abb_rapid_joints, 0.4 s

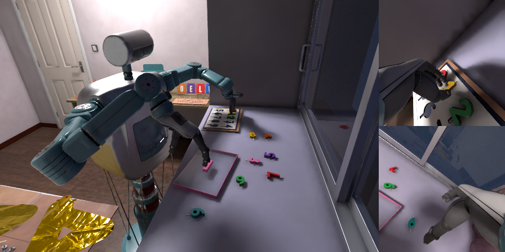R joints 98 52 -62 117 -108 99 -122, 471 -227 246, 0 0 -100, 100 0 0, 96, tips 15 -12 123, 21 106 124, 4 106 125. L joints 106 95 -112 121 54 -104 126, 302 551 36, 0 0 -100, 18 -98 0, 21, tips 15 -29 124, 21 -65 125, 4 -64 125. Torso joints 377. Base. Camera 774 -679 622, -48 75 -46, 86 51 -7
T_ROB_R: MoveAbsJ [97.7,52.1,-62.4,116.6,-108.0,98.7,-121.8], vmax, fine, tool0;
T_ROB_R: g_MoveTo 96.0;
T_ROB_R: Set_thumb [15.0,-12.0,123.1];
T_ROB_R: Set_index [21.2,105.6,124.3];
T_ROB_R: Set_middle [4.0,106.3,125.3];
T_ROB_L: MoveAbsJ [105.6,95.3,-111.9,121.3,53.9,-103.9,125.7], vmax, fine, tool0;
T_ROB_L: g_MoveTo 21.0;
T_ROB_L: Set_thumb [15.3,-28.8,123.9];
T_ROB_L: Set_index [20.9,-65.3,125.0];
T_ROB_L: Set_middle [3.7,-64.2,125.1];
Set_torso [377.5];
Set_base [0.0,0.0,0.0];

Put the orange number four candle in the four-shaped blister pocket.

T_ROB_L: MoveAbsJ [106.5,86.1,-108.1,118.3,58.5,-107.3,126.0], vmax, fine, tool0;
T_ROB_L: g_MoveTo 38.9;
T_ROB_L: Set_thumb [15.2,-18.7,123.9];
T_ROB_L: Set_index [20.9,-74.8,125.0];
T_ROB_L: Set_middle [3.7,-75.0,125.1];
